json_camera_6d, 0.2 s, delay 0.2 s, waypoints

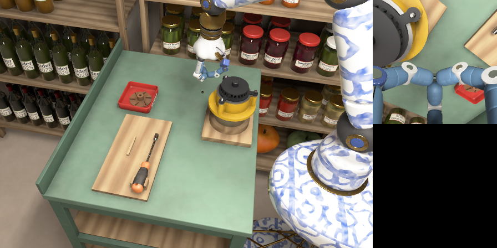R 60 -146 1031, -4 67 74, -99 -10 3, 5, tips 0 -11 132, 9 5 132, -9 5 132. Base. Camera 879, 3 -68 -73
{"arm": {"position": [0.060, -0.146, 1.031], "rotation": [-0.092, 0.738, -0.669, -0.995, -0.098, 0.029], "gripper": 0.005, "thumb": [0.000, -0.011, 0.132], "index": [0.009, 0.005, 0.132], "middle": [-0.009, 0.005, 0.132]}, "base": [0.000, 0.000, 0.000]}

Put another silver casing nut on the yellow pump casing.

{"arm": {"position": [0.110, -0.098, 1.021], "rotation": [-0.161, 0.726, -0.669, -0.986, -0.144, 0.081], "gripper": 0.000, "thumb": [0.000, -0.009, 0.130], "index": [0.005, 0.003, 0.129], "middle": [-0.005, 0.003, 0.130]}, "base": [0.000, 0.000, 0.000]}
